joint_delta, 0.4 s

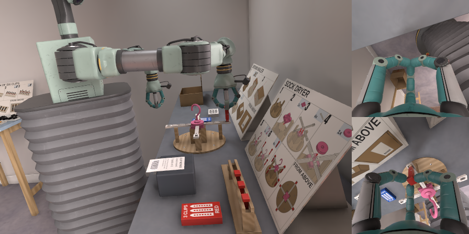R joints 86 28 -88 80 -129 110 11, 575 -166 142, 0 -1 -100, -100 -9 0, 18, tips 0 -17 132, 15 8 132, -14 8 132. L joints 87 46 -100 136 -131 100 -39, 347 180 108, 0 0 -100, -16 -99 0, 0, tips 0 8 133, 7 -3 133, -7 -3 134. Torso joints 380. Base. Camera 138 -1005 431, 24 92 -31, 95 -29 -12

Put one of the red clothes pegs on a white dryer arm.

R455493499480490458507486t500502498i495497497m505498497 L500500500500500500500501t500497498i495503497m505502497 B500500500
